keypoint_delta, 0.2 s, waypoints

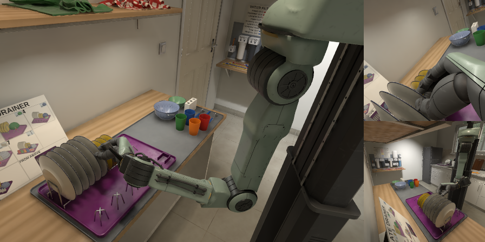R -248 546 636, -84 49 25, 27 -2 96, 1, tips 21 44 148, 30 66 150, 10 63 149, -14 51 67. Base. Camera 726, 5 52 85, 100 -9 0

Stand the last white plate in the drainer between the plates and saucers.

R500500500498500491503500509t499495500i500507500m501508500r500499503 B500500500
